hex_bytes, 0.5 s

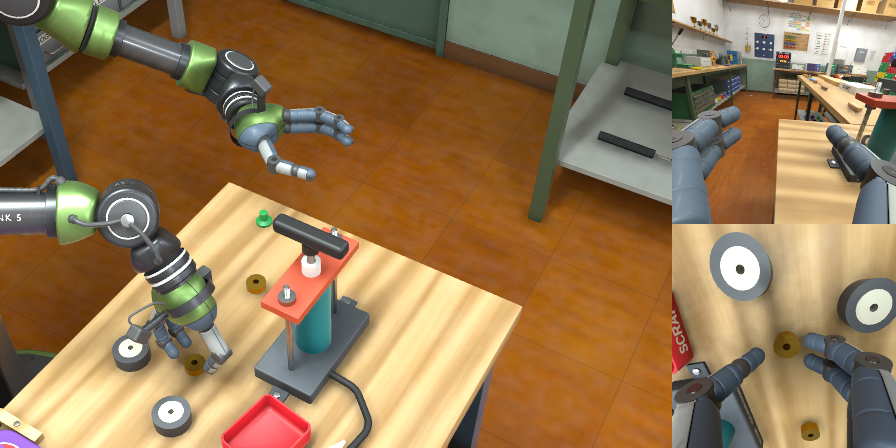R -188 967 709, 0 100 0, -81 0 59, 38, tips 0 -28 145, 12 28 146, -12 27 146. L -16 857 991, 85 0 -53, -53 0 -85, 85, tips 0 52 146, 12 -51 147, -12 -51 147. Base. Camera 1003, 0 71 70, 100 0 0

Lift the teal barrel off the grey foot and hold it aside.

AB275C4D38037F3CEE97C8008008008008008008008147FF76ADDF8D283B81080C9918007B9802800847802800847802800800800
